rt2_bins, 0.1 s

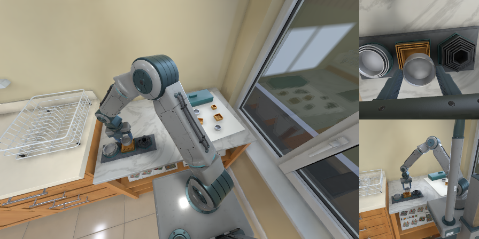R 429 343 120, 1 -1 -100, 0 -100 1, 58. Base. Head -15 51. Camera -3 130 735, 61 -17 -77, -26 -96 0

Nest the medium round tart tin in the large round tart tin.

0 128 147 127 128 128 128 135 128 128 128 128 128
